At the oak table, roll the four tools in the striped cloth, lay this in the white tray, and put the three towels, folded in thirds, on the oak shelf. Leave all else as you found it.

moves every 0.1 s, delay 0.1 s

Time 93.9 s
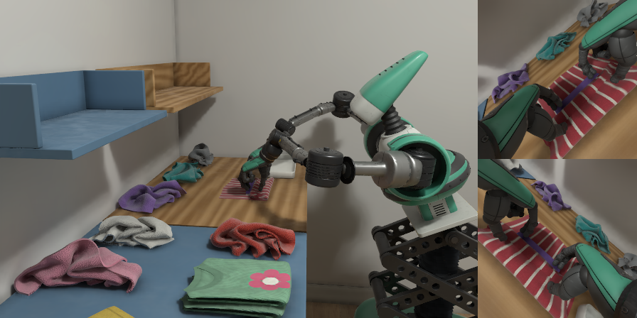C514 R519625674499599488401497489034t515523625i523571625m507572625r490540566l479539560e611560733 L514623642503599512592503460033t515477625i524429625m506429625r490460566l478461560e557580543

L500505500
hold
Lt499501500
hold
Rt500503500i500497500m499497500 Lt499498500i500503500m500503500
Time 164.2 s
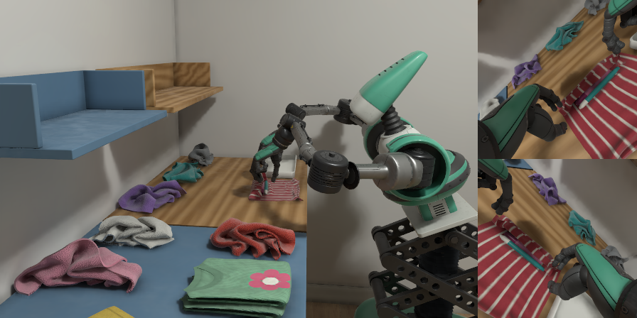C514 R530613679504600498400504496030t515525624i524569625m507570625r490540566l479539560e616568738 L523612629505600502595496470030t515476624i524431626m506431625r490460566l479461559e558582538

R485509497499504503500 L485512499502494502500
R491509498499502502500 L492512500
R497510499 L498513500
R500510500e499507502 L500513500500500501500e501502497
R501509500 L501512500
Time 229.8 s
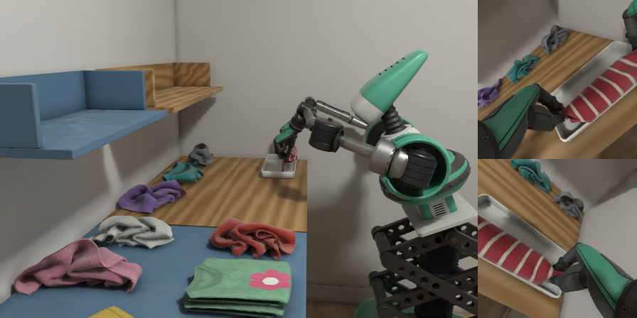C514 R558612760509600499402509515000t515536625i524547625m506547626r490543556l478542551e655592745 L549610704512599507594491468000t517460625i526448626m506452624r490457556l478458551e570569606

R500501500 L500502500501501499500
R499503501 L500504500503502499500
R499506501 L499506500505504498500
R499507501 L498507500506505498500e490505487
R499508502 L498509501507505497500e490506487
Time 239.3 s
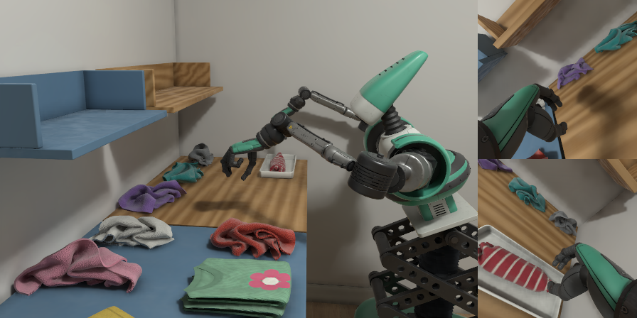C514 R546598751500600500401500515032t515523624i524570625m506570625r490540566l479539559e647583746 L498596587475597506594526477032t515476624i524430625m506430626r490460566l479461559e579576509

hold
hold
hold
hold
hold
R501501501499500500500
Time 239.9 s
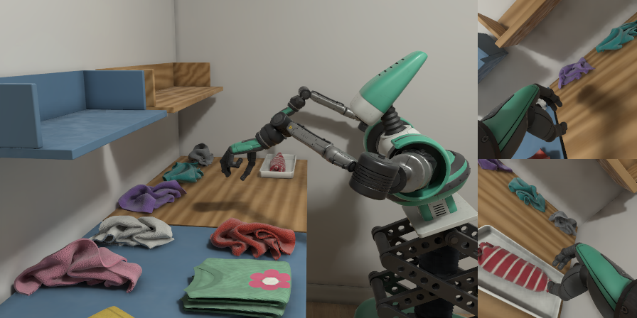C514 R546598751500600500401500515032t515523624i524570625m506570625r490540566l479539559e647583746 L498596586475597506594526477032t515476624i524430625m506430626r490460566l479461559e580576508

R501501502499501500500
R502501502499502501500
R502502503499503501500
R503503503498503501500
R503504504498503501500
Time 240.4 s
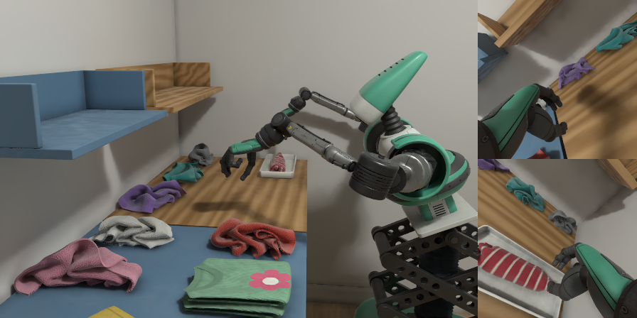C514 R546599752499600499402499518032t515523624i524570625m506570625r490540566l479539559e648584746 L498596586475597506594525477032t515476624i524430625m506430626r490460566l479461559e580576508

R502505503498503501500
R501506502497504501500
R500507501496504502500e503507499
R499508500496504502500e503508499
R498508498496503502500
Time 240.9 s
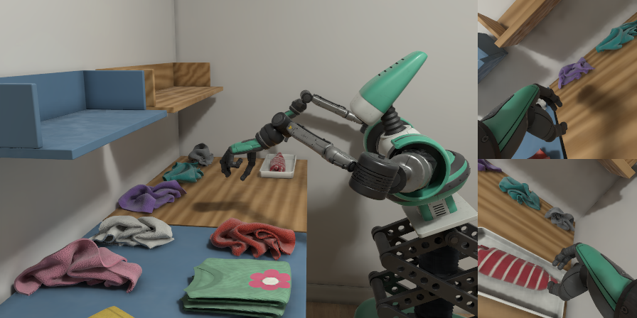C514 R547602753497600494403498524032t515523624i524570625m506570625r490540566l479539559e650587746 L498596586475597506594525477032t515476624i524430625m506430626r490460566l479461559e580577508

R496508495496503502500e501505499
R494509492495502502500
R491509489495501502500
R488508486495501502500
R485507482495500503500e496495500
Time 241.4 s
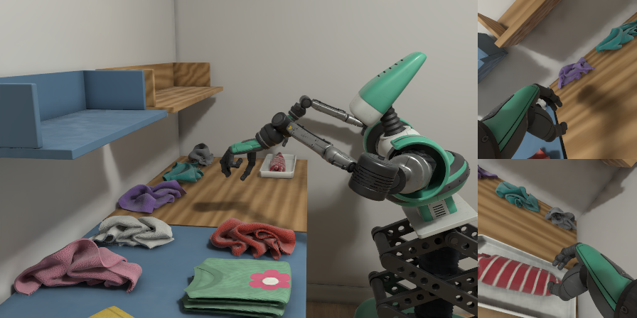C514 R544607749493599486404497528032t515523624i524570625m506570625r490540566l479539559e650589746 L498596586475597506594525477032t515476624i524430625m506430626r490460566l479461559e580577508

R483505477495499503500e495490500
R481503473496498503500e492484500
R480500470496498503500
R479498467497497503500
R478496464498496503500
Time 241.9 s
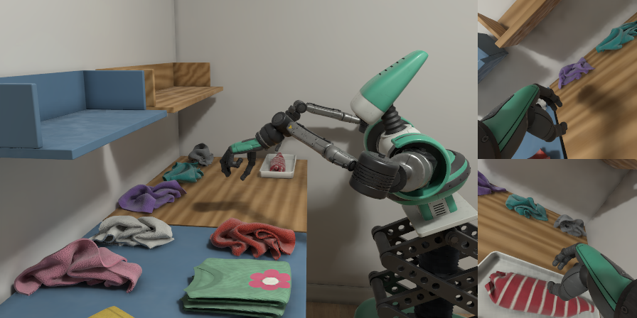C514 R535609738489597478404495527032t515523624i524570625m506570625r490540566l479539559e646583746 L498596586475597506594525477032t515476624i524430625m506430626r490460566l479461559e580576508

R478492462499495504500
R479489460500495504500
R481488459501494503500
R483487459502494503500
R484486461503495504500
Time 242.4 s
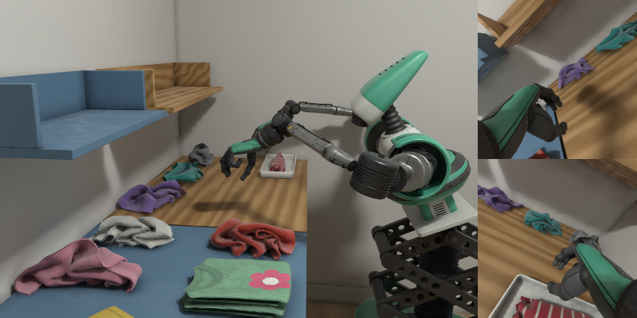C514 R523605716486596476402490518032t515523624i524570625m506570625r490540566l479539559e636571744 L498596586475597506594525477032t515476624i524430625m506430626r490460566l479461559e580576508

R486484462504495504500
R489484463505495503500
R491485466506496503500
R493486469506496504500
R494487473506496504500
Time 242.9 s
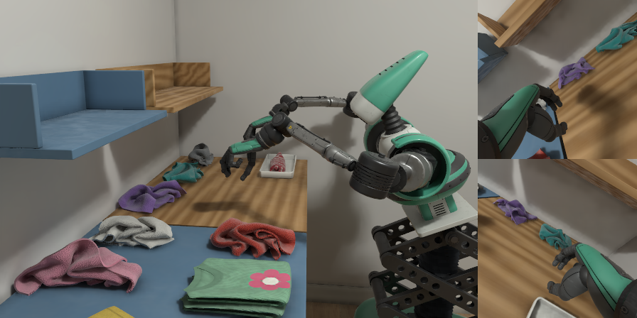C514 R516599698483597481402484509032t515523624i524570625m506570625r490540566l479539559e626560739 L498596586475597506594525477032t515476624i524430625m506430626r490460566l479461559e580576508

R495487476506497503500
R497488479506498503500
R498490482506499503500
R498491485505499502500
R498492488505499502500
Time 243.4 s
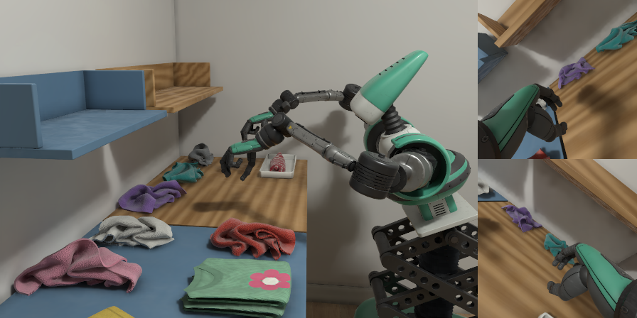C514 R513592685477597492403477501032t515523624i524570625m506570625r490540566l479539559e621552734 L498596586475597506594525477032t515476624i524430625m506430626r490460566l479461559e580576508

R499494491504499502500
R500495493504499502500
R500496495503500501500
R500497496
hold
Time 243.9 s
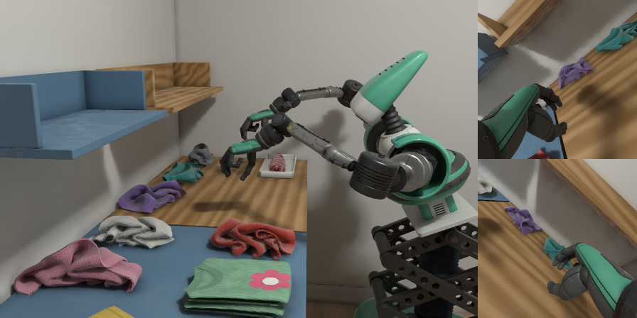C514 R512589680475597499403475498032t515523624i524570625m506570625r490540566l479539559e619548730 L498596586475597506594525477032t515476624i524430625m506430626r490460566l479461559e580576508

hold
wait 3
R500499501
hold
hold
R501499500
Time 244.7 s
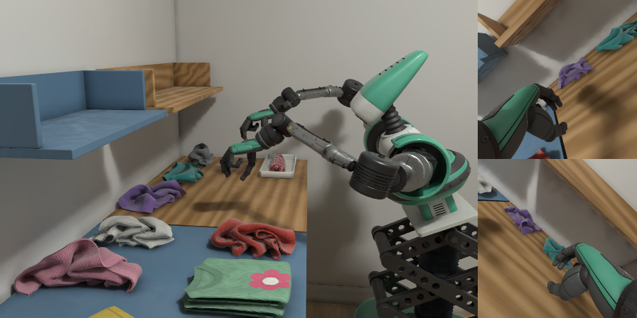C514 R512588680475597499403475498032t515523624i524570625m506570625r490540566l479539559e619548730 L498596586475597506594525477032t515476624i524430625m506430626r490460566l479461559e580576508

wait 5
B503501500
B509504500
B517507500
R497502499501500500500 L498502499500499500500 B524509500
B529511501
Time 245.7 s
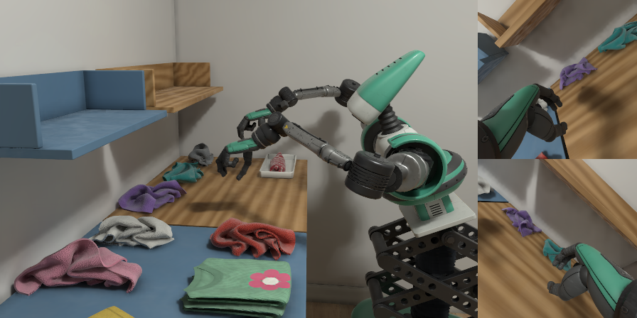C514 R508588679474597499403474498032t515523624i524570625m506570625r490540566l479539559e615548729 L493595585475597506594526477032t515476624i524430625m506430626r490460566l479461559e577576507

R499500500 L499500500500500500500 B531512501
L500499500 B531512500
B529511500
B526510500
B520508500
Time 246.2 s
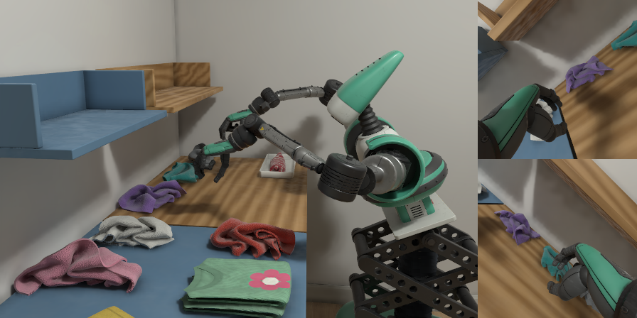C514 R490589675475597500403475497032t515523624i524570625m506570625r490540566l479539559e599548725 L476596581475597506594526477032t515476624i524430625m506430626r490460566l479461559e560576504

B513505500
hold
hold
hold
hold
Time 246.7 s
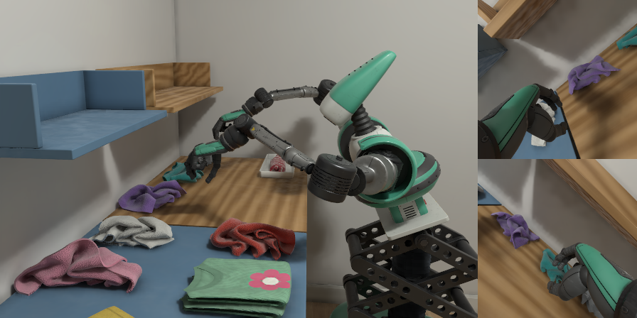C514 R486588674474597500403474497032t515523624i524570625m506570625r490540566l479539559e592548724 L472596580475597506594526477032t515476624i524430625m506430626r490460566l479461559e554576502

hold
R503501501
R509501504
R517504509500499500500 L501498500
R525508513500498500500
